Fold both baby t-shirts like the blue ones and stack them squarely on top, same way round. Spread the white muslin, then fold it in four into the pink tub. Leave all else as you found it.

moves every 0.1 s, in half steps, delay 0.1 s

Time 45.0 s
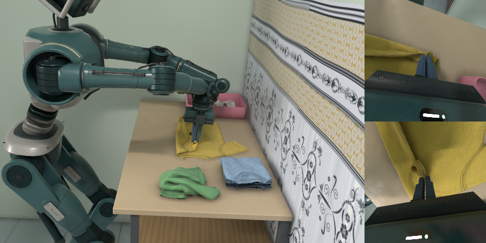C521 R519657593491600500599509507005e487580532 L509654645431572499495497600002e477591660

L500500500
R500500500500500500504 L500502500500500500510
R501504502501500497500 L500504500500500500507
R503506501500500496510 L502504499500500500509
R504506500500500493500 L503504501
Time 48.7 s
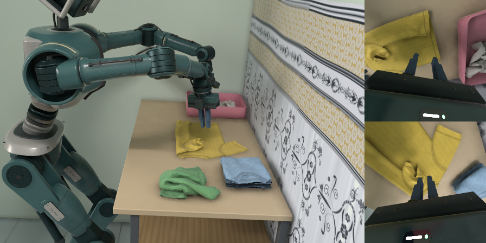C521 R527642592515599499588487455012e486566529 L527637646500600500551500586034e464572686

R458530500499504514494 L513510502500522500500
R468530501501504513500 L513512502500522500500
R474532500501504513500 L514514503499524498500
R483534499501502509500 L515514502499524498500
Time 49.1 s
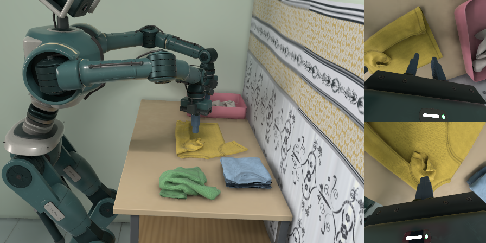C521 R518648592504600499588496452000e486570527 L529639647499600500564500577031e466574684

R488536500 L515512502500524500500
R491538501 L515514502500522500500
R493538500 L515514502500522500497
R493532500 L515514502502524499497e507504489
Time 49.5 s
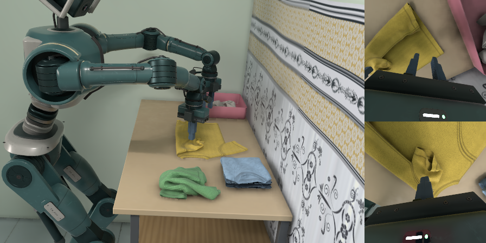C521 R515655592500600500587500451000e487574528 L533642647500600499576500564031e467576682

R497522499 L515514502502524499500e511498484
R502512499 L514514503500524500500e509506488
R507504500501500497500 L515512505500522500500e507508489
R514498501500502496500 L515510502500522500500
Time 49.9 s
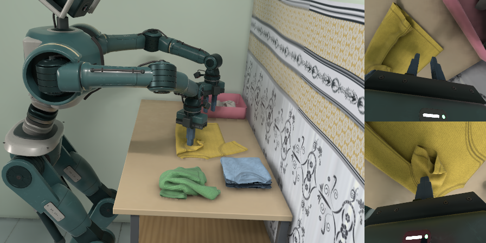C521 R515661591500600500587500451000e487577528 L536645648500600500586500550028e469577679

R519500500500500496500 L514514501500524500500
R527502498500500496500 L514514503500524500500
R532500499500500496500 L514512503500524500500
R538500498500500496500 L513510502500522500500
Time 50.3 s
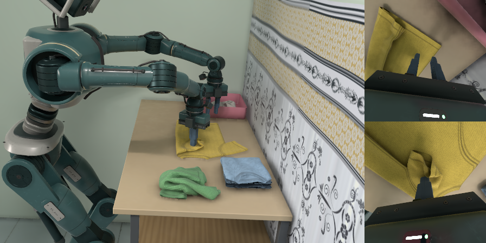C521 R518660591503600500587497451000e487577529 L539648648500600500594500535028e471579677

R544500499 L513510502500522500497
R550500498502500496500 L513510502500524500497
R553500498501500495500 L510510501500524500500
R560500498 L508508502500522500500
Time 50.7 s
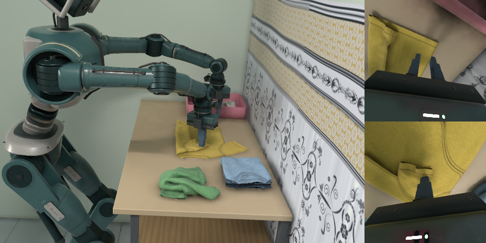C521 R527660591506600500587495451000e487579532 L541650649499600500598501519025e472581674

R558500499500500496500 L507506500499522498500
R538500498 L505504501
R515500498
L500498500502500499500
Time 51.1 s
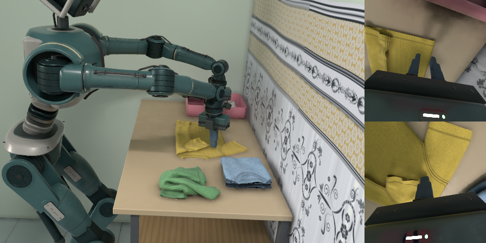C521 R538661590508600500587493451000e486583538 L543651649500600499600500505025e473582672

hold
hold
hold
hold
R508482502504510495510
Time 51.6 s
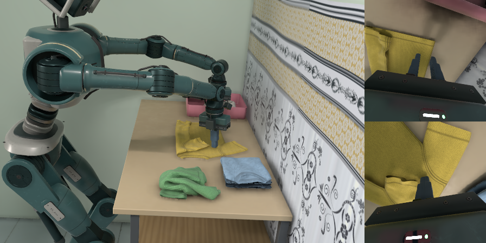C521 R538661590509600500587492451000e486583538 L543651649500600500600500505025e473582672

R515466502508518490500
R521462504511524487500
R523466503512524488506
R524476504510524489500
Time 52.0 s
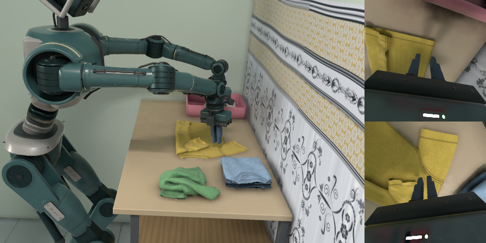C521 R541655591515599503581490442010e486579535 L543651649500600500600500505025e473582672

R525482503510522489503
R525492506513522490500
R529496506513520490503
R532500506514518492500
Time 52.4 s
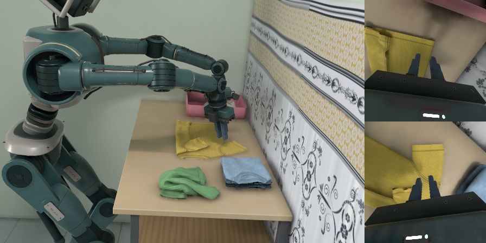C521 R546651592523597508569489428018e486577533 L543651649500600500600500505025e473582672

R533500508514518492503
R535500507514518492500
R536500509513518490503
R538500509514518489500
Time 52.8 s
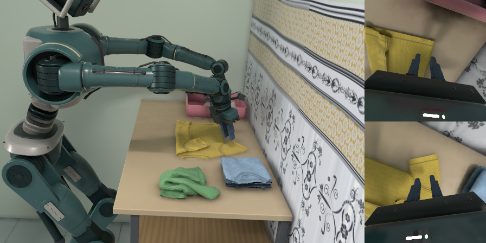C521 R553651593530594513558493419024e486579534 L543651649500600500600500505025e473582672

R540500511515518491503
R541500510514518492500
R540500511511518491500
R525500506507512493500
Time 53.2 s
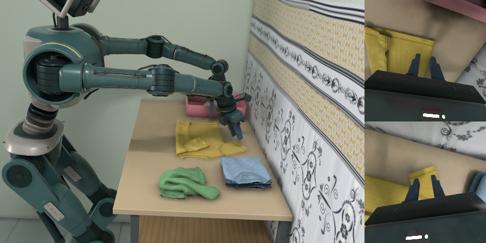C521 R561651595539590518546498411030e486583537 L543651649500600500600500505025e473582672

hold
hold
hold
R508508502 L500512504
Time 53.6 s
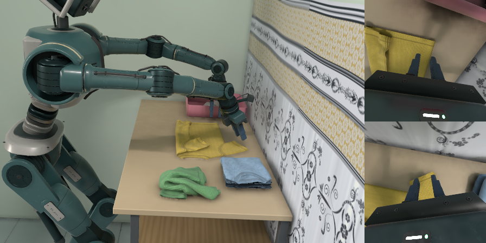C521 R564651596542589519541500409030e485584539 L543651649500600500600500505025e473582672

R514516503502498499500 L501522509
R512522504501496497500 L502528511
R512518500502498496500 L504524510
R510518501502498496500 L502522508
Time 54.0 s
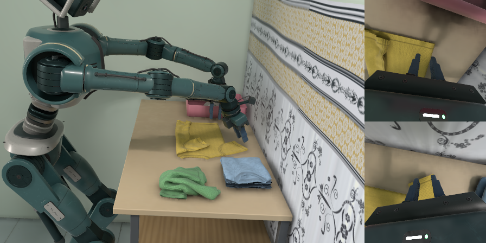C521 R567654596543588520543500410030e484587543 L543655651500600500600500505025e473584672

R508518502501498497500 L501520506
R505516501501498497500 L500518504
R503514501501498497500 L502514503
R503512501 L501512502
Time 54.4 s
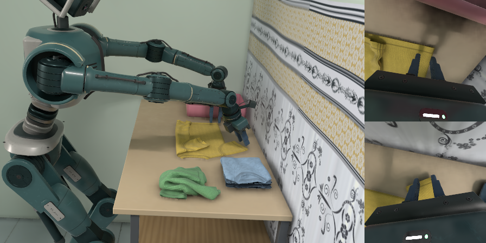C521 R568658597544587521544500410030e483591545 L543659652500600500600500505025e473587672

R501512502 L500512500
R500512500 L500512500
R500510500 L500510500
R500510500 L499508498
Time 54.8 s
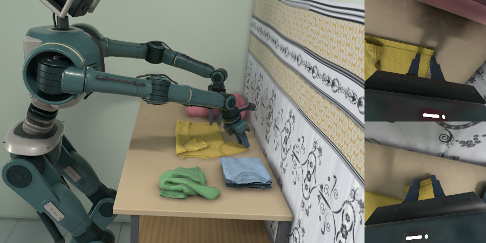C521 R568660597545587522545499410030e482593546 L543662652500600500600500505025e473588671

R500508500 L500506500
hold
R500502500
hold
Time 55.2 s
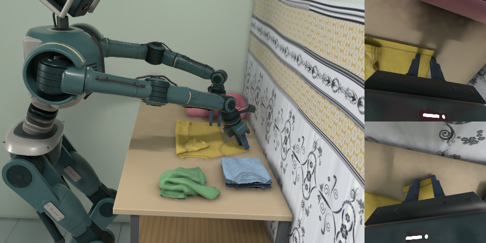C521 R568662597545587522544499410030e482594547 L543663652500600500600500505025e473589670

hold
R500504500 L500502500
R500506500 L500506500
R500506500
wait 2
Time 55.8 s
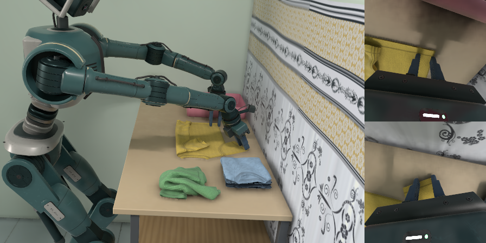C521 R569662597545587522544499410030e481594548 L543663652500600500600500505025e473589670

R500506500500500500494 L499504498498500501496
R500506500500500500490 L497504499498500501490
L496504500
R499506498498500501493 L496504500500500500497
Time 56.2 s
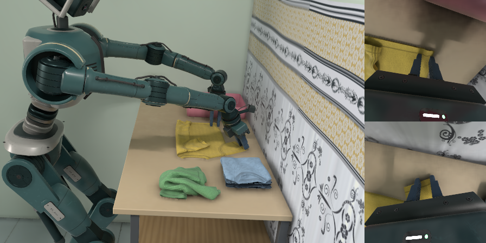C521 R568662597545586522544500410020e481594548 L543663652500600500600500505016e473589671

L496504500
R499506498500500500496 L497504502500500500496
L497504502e499494505
R501506497498500501497 L497504502500500500497e499492505
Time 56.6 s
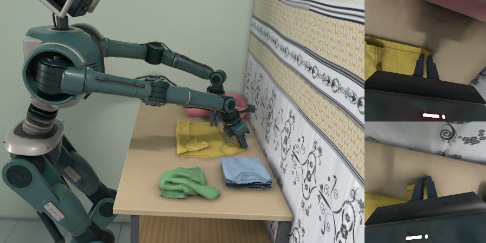C521 R568662597545586522544500410009e482594547 L542663652500600499600500505007e472588672

L494504501
L494504501
L494504501
hold
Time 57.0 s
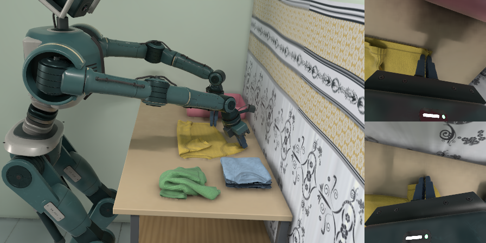C521 R569662597545586522545499410004e482594548 L541663652500600499600500505004e472588673

L497504502501500502490
hold
hold
hold
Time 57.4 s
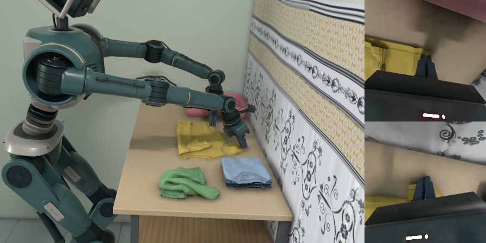C521 R569662597545586522545499410004e482594548 L541663652500600500600500505003e472588673

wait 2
R495490499500500496500 L498498501501500497500
R487476498501500490500 L498492501500500493500
R484464496500500488500 L498488501501500490500
R478464499500500488500e514442458 L497486499501500490500
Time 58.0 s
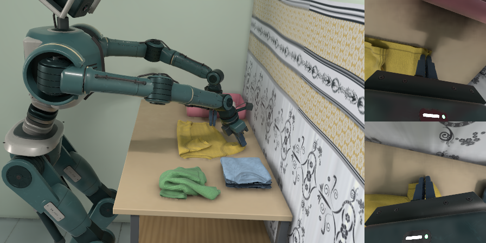C521 R567659597549584522544497410004e484590541 L541662652503600500600497505003e471587675

R478466499500500488500e508440467 L496488500501500490500
R476472498501500490500 L496490500501500490500
R474472500501500490500 L496490500498500489500
R471476499500500488500 L495492499498500489500
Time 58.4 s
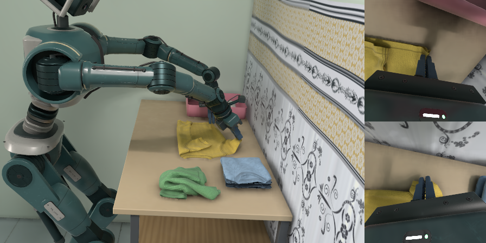C521 R562652596556580522544494410004e486579533 L540660652510599501599490505003e468584680

R468478498501500486500e500468474 L493492500500500488500
R466480498501500486500e500484465 L491492501500500488500
R463478497499500487500 L491492501500500488500
R460478496499500487500 L489492502500500488500
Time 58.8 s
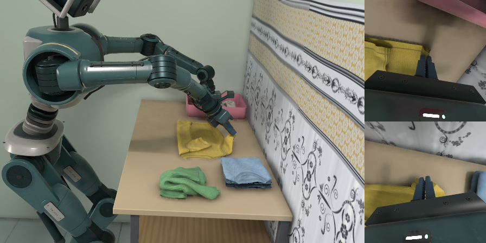C521 R555647596564574522543490410004e487572528 L538658652519598500598481505003e465583685

R457482498501500486500 L488494500500500488500
R456486497501500486500 L488496500500500488500
R456490497499500487500 L488498500500500488500
R457494498499500487500 L487498498500500488500
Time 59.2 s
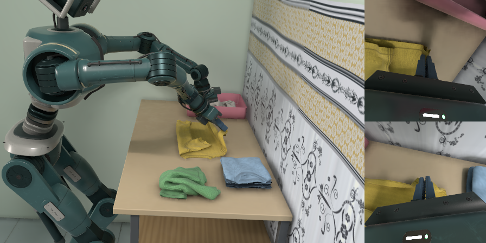C521 R546643595571567522542485411004e486569523 L536657652527596500596473505003e461582690

R457498498501500486500e501502497 L490500499500500488500
R458502497502500487500 L490500499500500488500
R458506497500500488500 L490502499500500488500
R460508499500500488500 L488502500500500488500
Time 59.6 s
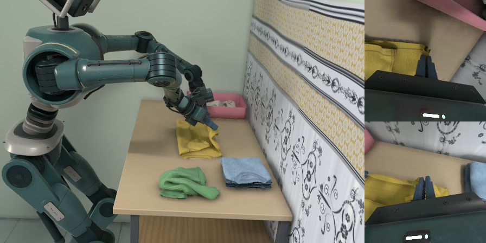C521 R537643595577560523541481410004e486569521 L534657652535594500594465505003e458582694

R460510499501500486500 L491502501500500488500
R461512498501500486500 L491502501500500488500
R458518497499500487500e502520518 L490502499500500488500
R460520499499500487500e501512525 L490502499500500488500
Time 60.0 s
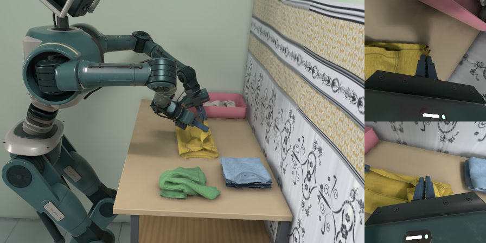C521 R529645595583552523539478410004e487573521 L532657652542591500590458505003e454582697

R460524499499500487500e498488558 L491504501502500487500
R464524499500500488500e494470574 L493504500500500488500
R478514499500500493500e492472556
R492506498 L498500501501500497500e498496501
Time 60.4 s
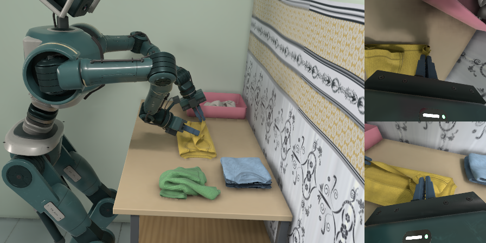C521 R520650595587544523537474411004e486570533 L530658652550587500587450505003e451584699

R499500498500502500500
R500500500
hold
hold
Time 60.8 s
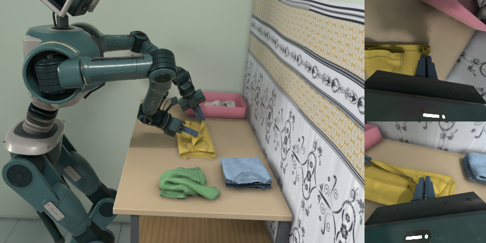C521 R520650594587544522536474410004e486570534 L530658652550587501587450504003e451583699

L500500500
R495500499
R485504498499500503500 L497502499
R478506499500500504500 L496502500
R476506498500500504500 L493502500
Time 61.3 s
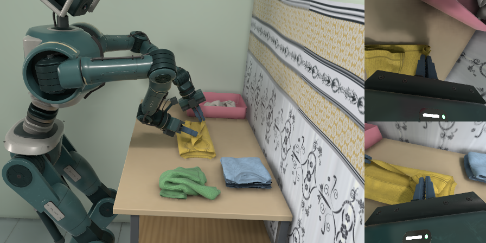C521 R519650594587544522536474410004e486570534 L529658652550587501587450504003e451583699

R478506499500500504500 L494502501
R483504499499500505500 L494502501
R483504499499500505500 L494502501499500503510
R486504499500500504500 L493502500500500507505
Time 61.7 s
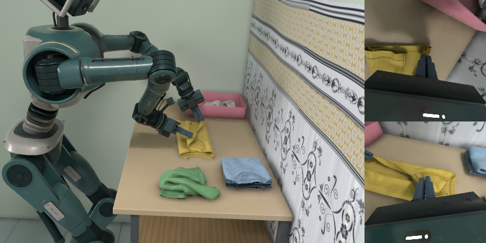C521 R514651594585548522537476410004e486570534 L528658652550587501587450504003e450583700

R488504500500500504509 L493500500500500512506
R492502498 L493502500500500512500
R493500500500500500523 L493502500498500513506
R496500500 L492502498499500514500
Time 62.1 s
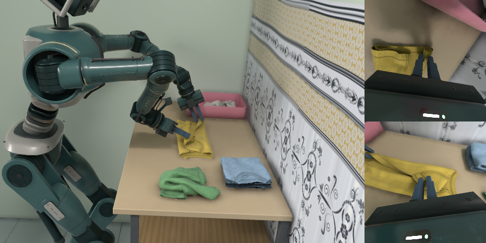C521 R512652594584550522538477410013e486570533 L527658652544590501590456504012e451582699

R494502501500500500518 L492500498501500513500
R493502500 L490500499500500512500
R490500499499500503500 L488500500498500513500
R487496498499500510500 L488498500499500514500
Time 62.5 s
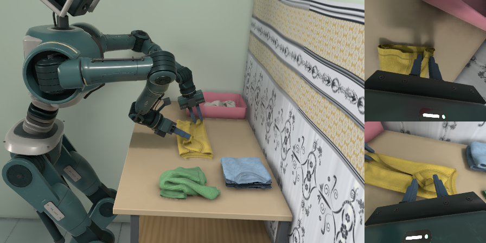C521 R511652594584550522538477410040e486571534 L525659651535594500593465504018e452582698

R483492499499500514500 L488498500501500513500
R477488497500500516500e497472488 L486500499500500512500
R476486496500500516500 L484500500497494511503e503494498
R479482496500500516500 L482494502496482509503
